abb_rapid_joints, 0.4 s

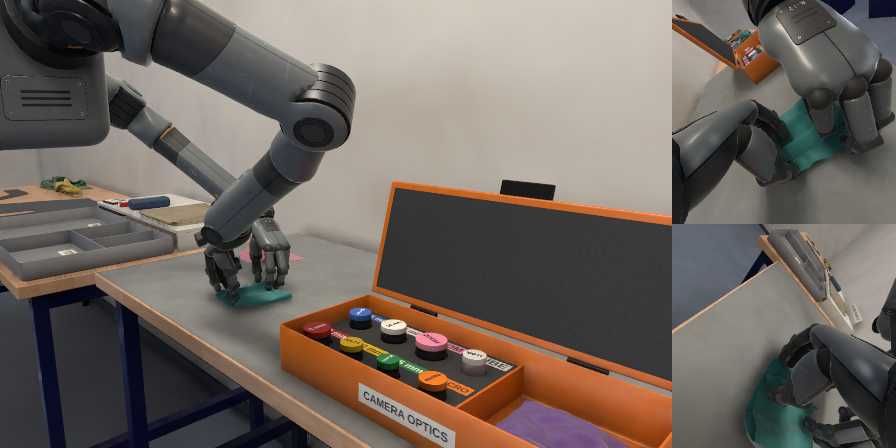R joints 58 38 -105 104 20 -24 30, 409 59 29, 17 -2 -99, 9 100 0, 42, tips 17 17 124, 26 76 125, 6 76 125, -13 40 66. L joints 59 39 -98 63 -41 43 87, 498 46 27, -8 0 -100, 10 99 -1, 42, tips 17 -17 123, 26 -76 125, 6 -76 125, -13 -40 67. Torso joints 821. Camera -159 -885 397, 67 71 -21, 73 -68 0
T_ROB_R: MoveAbsJ [57.6,38.2,-104.9,103.7,19.9,-24.2,30.2], vmax, fine, tool0;
T_ROB_R: g_MoveTo 42.3;
T_ROB_R: Set_thumb [17.0,17.4,123.8];
T_ROB_R: Set_index [26.2,76.3,124.9];
T_ROB_R: Set_middle [5.6,76.2,124.9];
T_ROB_R: Set_ring [-13.1,40.3,66.2];
T_ROB_L: MoveAbsJ [59.3,38.7,-98.1,63.2,-40.9,42.6,87.0], vmax, fine, tool0;
T_ROB_L: g_MoveTo 42.4;
T_ROB_L: Set_thumb [17.0,-17.1,123.4];
T_ROB_L: Set_index [26.2,-76.0,124.8];
T_ROB_L: Set_middle [5.6,-75.9,124.7];
T_ROB_L: Set_ring [-13.1,-39.9,67.0];
Set_torso [821.5];

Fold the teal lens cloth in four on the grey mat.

T_ROB_R: MoveAbsJ [58.0,37.4,-104.8,103.3,20.5,-24.6,30.3], vmax, fine, tool0;
T_ROB_R: g_MoveTo 42.0;
T_ROB_R: Set_thumb [17.0,16.8,123.0];
T_ROB_R: Set_index [26.4,76.5,124.8];
T_ROB_R: Set_middle [5.6,76.4,124.9];
T_ROB_R: Set_ring [-13.5,40.7,65.8];
T_ROB_L: MoveAbsJ [59.2,39.4,-97.9,63.3,-40.8,43.0,86.5], vmax, fine, tool0;
T_ROB_L: g_MoveTo 42.6;
T_ROB_L: Set_thumb [17.1,-17.1,123.4];
T_ROB_L: Set_index [26.1,-76.6,124.6];
T_ROB_L: Set_middle [5.6,-76.4,124.6];
T_ROB_L: Set_ring [-13.2,-40.0,66.6];
